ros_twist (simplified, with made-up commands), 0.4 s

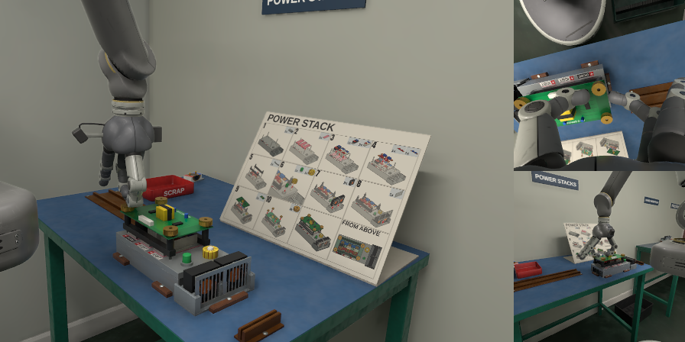R 433 64 118, 0 0 -100, 50 87 0, 30, tips 0 -28 158, 30 123 159, 0 25 160, -30 121 160. Base. Camera -129 -564 391, 84 49 -24, 52 -85 6

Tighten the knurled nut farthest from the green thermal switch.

twist: {linear: {x: 0.131, y: -0.033, z: 0.030}, angular: {x: 0.00, y: 0.00, z: 0.00}}
gripper: {position: 0.031}
thumb: {thumb_x: 0.000, thumb_y: 0.000, thumb_z: 0.000}
index: {index_x: 0.000, index_y: 0.000, index_z: 0.000}
middle: {middle_x: 0.000, middle_y: 0.000, middle_z: 0.000}
ring: {ring_x: 0.000, ring_y: -0.001, ring_z: 0.001}
cmd_vel: {linear: {x: 0.000, y: 0.000}, angular: {z: 0.000}}
